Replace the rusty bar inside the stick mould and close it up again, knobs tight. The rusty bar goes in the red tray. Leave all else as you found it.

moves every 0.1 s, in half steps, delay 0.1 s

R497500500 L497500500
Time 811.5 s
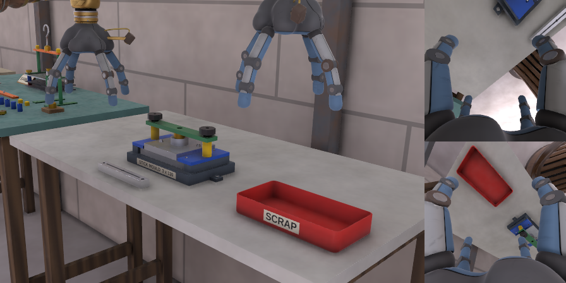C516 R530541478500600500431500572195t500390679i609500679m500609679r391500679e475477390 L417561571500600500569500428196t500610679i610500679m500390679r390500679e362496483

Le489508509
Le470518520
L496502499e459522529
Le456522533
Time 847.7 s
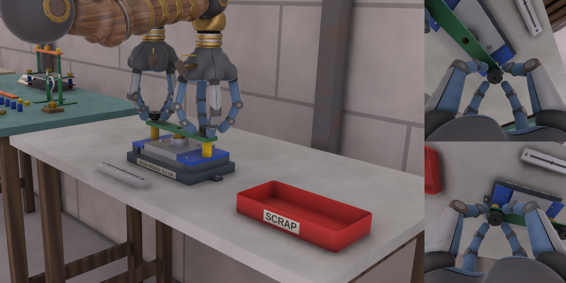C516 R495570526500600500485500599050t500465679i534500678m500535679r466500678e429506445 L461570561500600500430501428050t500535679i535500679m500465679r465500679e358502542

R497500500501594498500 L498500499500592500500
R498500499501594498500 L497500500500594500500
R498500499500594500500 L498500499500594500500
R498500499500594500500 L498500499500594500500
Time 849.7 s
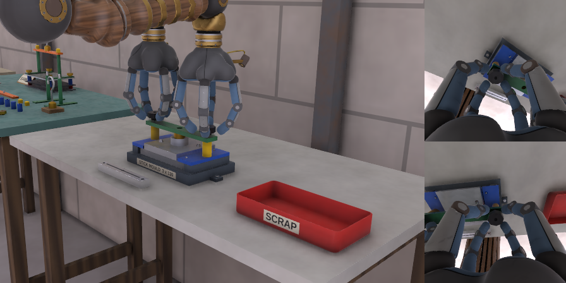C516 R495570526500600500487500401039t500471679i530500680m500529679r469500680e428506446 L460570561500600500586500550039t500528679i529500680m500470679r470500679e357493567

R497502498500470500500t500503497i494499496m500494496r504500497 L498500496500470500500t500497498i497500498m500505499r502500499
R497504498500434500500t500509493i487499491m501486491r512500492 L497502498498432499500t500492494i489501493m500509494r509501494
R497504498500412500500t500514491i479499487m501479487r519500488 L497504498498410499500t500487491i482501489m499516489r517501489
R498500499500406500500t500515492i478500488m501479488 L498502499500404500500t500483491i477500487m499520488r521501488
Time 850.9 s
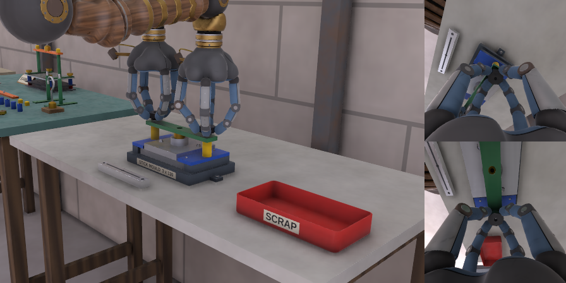C516 R495570526500600500600500500031t500475678i526500679m500525679r476500678e428506446 L461570561500600500439500579029t500525679i524499679m500476679r475500679e357500550

R496498499498406499500 L497498498500406500500
R496498499500406500500 L496498499500406500500
R496498499500406500500 L496500499500406500500
R496498499500404500500 L496498499500406500500
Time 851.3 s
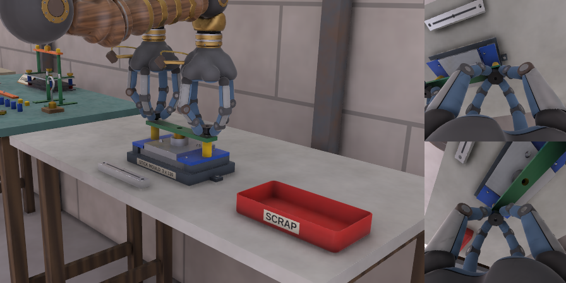C516 R495570526500600500575500566031t500475678i526500679m500525679r476500678e428506445 L461570561500600500402500519029t500524679i524499679m500476679r475499679e357501546

R496498499500404500500 L496498499500406500500
R496498499500406500500 L496498499500406500500i479502489r521503489
R496498499500406500500 L496498499500406500500
R496498499498406499500 L496500499500406500500
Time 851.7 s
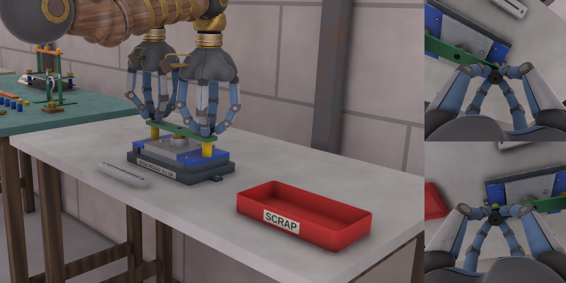C516 R495570526500600500520499598031t500475678i526500679m500525679r476500678e429506445 L461570561500600500410500457029t500524679i524499679m500475679r475499679e358501543

R494498498498406499500m502479488r517499491e511498495 L496500499500404500500
R494498498500406500500 L496498499500404500500
R494498498499406502500 L496500499500406500500
R494498498500406500500 L494500498500406500500
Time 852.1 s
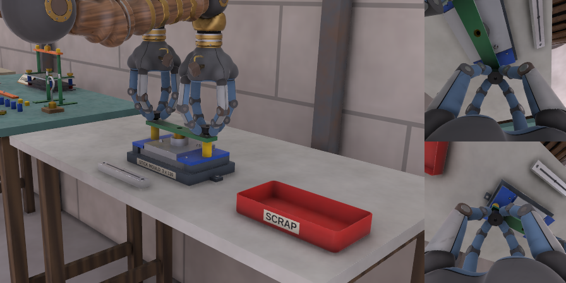C516 R495570526501600500443500582031t500475678i526500679m499525679r475500678e430506444 L461570561500600500471500404029t500524679i524499679m500475679r475499678e359502540

R494498498500406500500 L494498498500406500500e501500498
R495498496498406499500 L494500498500406500500
R495498496498406499500 L496500499500406500500
R495498496500406500500 L495498496500406500500
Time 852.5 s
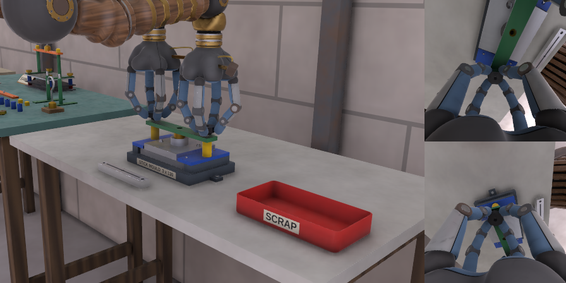C516 R495570526500600500405500532031t500475679i526500679m500525679r475499678e430506444 L461570561500600500533500406029t500524679i524499679m501476679r475499678e359502539

R497500498499406502500 L497500498500406500500
R497500498499406502500 L497500498500408500500
R497496498500434500500 L497496498500436500500
R497492498500474500500 L497492498500474500500
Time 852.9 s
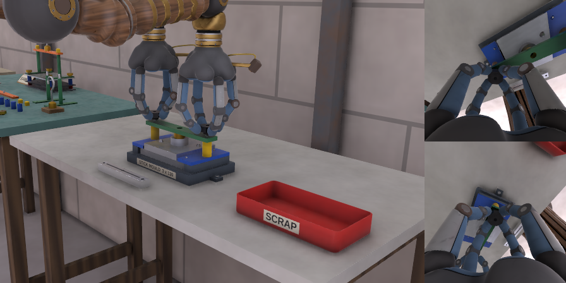C516 R495570526500600500412500452030t500474679i526499679m500524678r476500678e431505444 L461570561500600500591500459029t500525679i524499679m500476678r475500678e359502537

R497492498 L497492498
Rt500513493i482502491m501483491r514499493
Rt500514493i480502490m501481490r516499492
Rt500515492m501480489 L497500498
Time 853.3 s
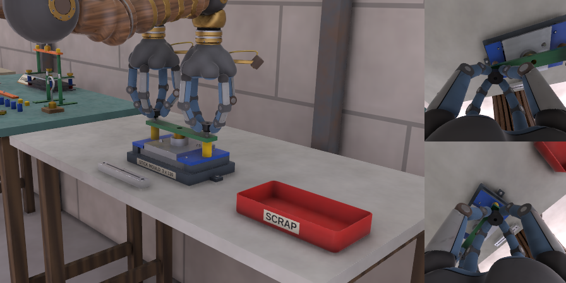C516 R495569526500600500418500442031t500474679i526499679m500524678r476500678e431505443 L461569561500600500596500471029t500525679i524499679m500476678r475500678e359502536

Ri479502489m501479489r517499491 Li478502488m499521489r521503489
R497492498t500520489i473502484m501473484r523499487 L497492498t500480489i471502483m499527484r527503484
R497482498t500520488i472502483r524499486 L497480498t500479488i471502482m499527483r528503483
R507474498500510500500t500520489i473502484r523498487 L492472507499506502500r528502483
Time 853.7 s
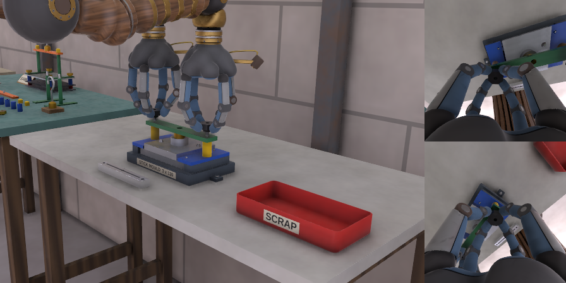C516 R495568526500600500418500443030t500474679i526500679m500524678r476500678e431505443 L461568561500600500596500471029t500525679i524500679m500476678r475500679e359502536

R520470497500524500500t500514492i480501489m501480489r515498492 L490470520500512500500
R544478497500540500500i479501489m501479488r516498492 L480480545500520500500
R571492495500554500500t500517491i476501487m501476486r519498490 L467494570500528500500
R587504492500560500500t500519490i473502485m501473485r522498488 L462504586500530500500
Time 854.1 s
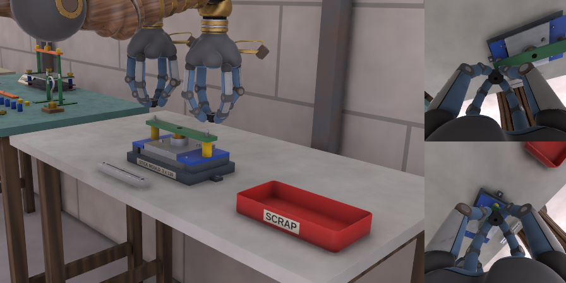C516 R500562525500600500409500458030t500475678i526500679m500525678r476500678e436504444 L458562566500600500593500462029t500525679i523500679m499477678r475501678e358502538

R594512489500562500500t500520489i472502484m501472483r524498487 L458514591500530500500
R591524490501562498500 L457524590500530500500
R586536491501562498500r523498487 L458534585500532500500i472502483m501526484
R579550490501562498500 L462548579502532501500
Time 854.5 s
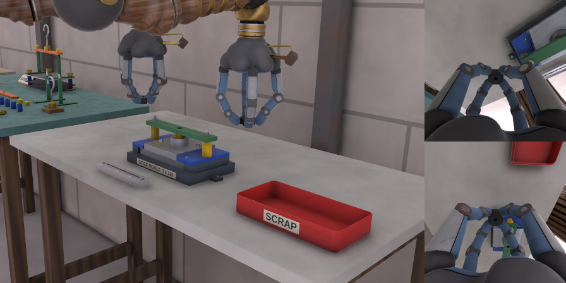C516 R520565524500600500400500504030t500475678i526500679m500525678r476500678e449500448 L450565586500600500581499441029t500525679i523500679m499477678r475501678e355502542

R567564492501562498500 L467562572502530501500
R551580495501560498500 L474576556503530500500
R532588496501558498500 L480586537501528498500
R517580497500544497500 L486582519501522498500e501496518
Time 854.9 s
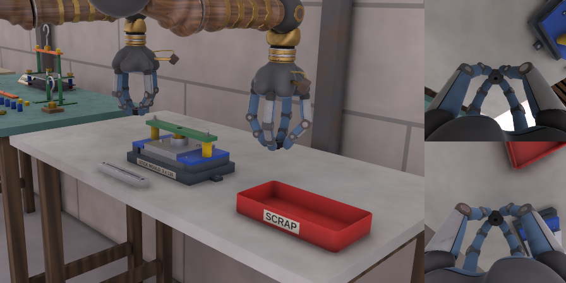C516 R536580522499600500413499550030t500475678i526500679m500525678r476500678e460495453 L443579602500600499565500424029t500525679i523500679m499477678r475501678e355501546

R505564496501524496500 L494570508503512500500
R500546497 L497550500503506500500
R497530498501502498500t500518490i474502486m501474485r521498489 L500530497501502498500t500481489i474503485m501524486r526501485
R497516498t500508496i488501494m500488494r510499495 L500516497t500491496i488501494m500511495r512501494
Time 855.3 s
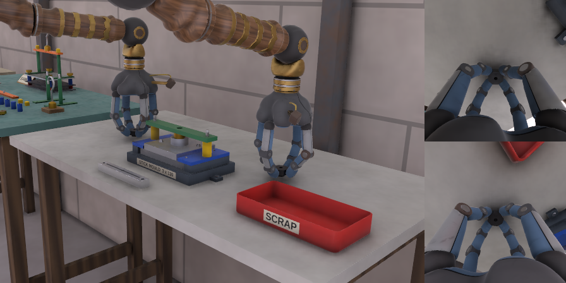C516 R538594522500600500426500568030t500475678i526500679m500525678r476500678e463492457 L441594605499600500555500417029t500525679i523500679m499477678r475501678e357500550

Rt500499500i500500501m500500501r499500500 Lt500501500i500499500m500500501r500500501
R498502499i501500500m500501500 L498502499i501500500m500499500r499500500
Rt500499500i501500500m500501500r499500500 Lt500501500i501500500m500499500r499500500
Rt500498500i502500499m500502499r499500500 Lt500502499i502500499m500498499r498500499
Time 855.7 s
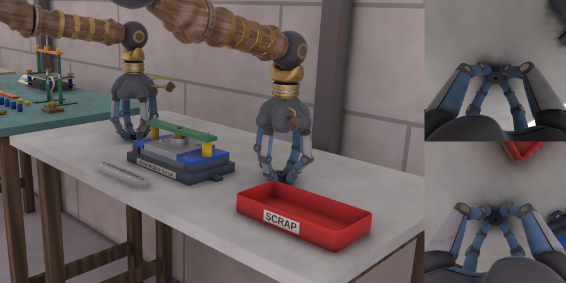C516 R538596522500600500427500568034t500473678i528500680m500526679r474500678e463492457 L441596605500600500555500417032t500527680i525499679m499475679r473501680e357500550

Rt500497499i503500499m500503499r497500499 Lt500504499i503500499m500497499r497500499
R498494499t500492500i508500500m500509500r490500500 L498496499t500510499i511500499m500489499r490500499
R498484499i507500500r491500500 L498486499t500508500i510500500m500491500r492500500
R498476499 L497476498t500504500i507501501m501494501r495500501
